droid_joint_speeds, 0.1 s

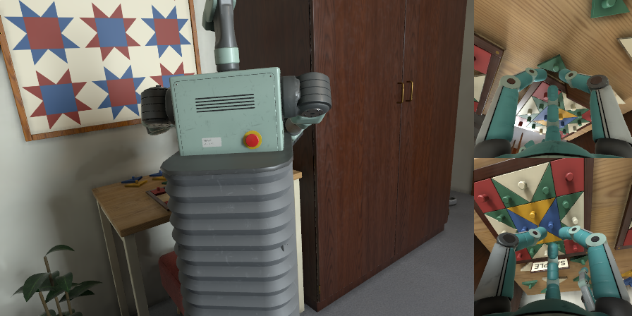R joints 61 -7 -48 73 152 161 76, 525 58 99, 0 0 -100, 0 100 0, 22, tips 0 -19 146, 16 9 146, -16 9 146. L joints 74 29 -74 70 -143 113 17, 600 219 67, -1 0 -100, 96 27 -1, 22, tips 0 19 147, 17 -10 147, -16 -10 146. Torso joints 324. Base. Camera -844 -152 462, 95 16 -26, 15 -99 -9

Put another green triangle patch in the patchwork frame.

[0.00, 0.00, 0.00, 0.00, 0.00, 0.00, 0.00, 0.85, 0.000, 0.000, 0.000, 0.000, 0.000, 0.000, 0.000, 0.000, 0.000, 0.00, 0.00, 0.00, 0.00, 0.00, 0.00, 0.00, 0.85, 0.000, 0.000, 0.000, 0.000, 0.000, 0.000, 0.000, 0.000, 0.000, 0.000, 0.000, 0.000, 0.00]
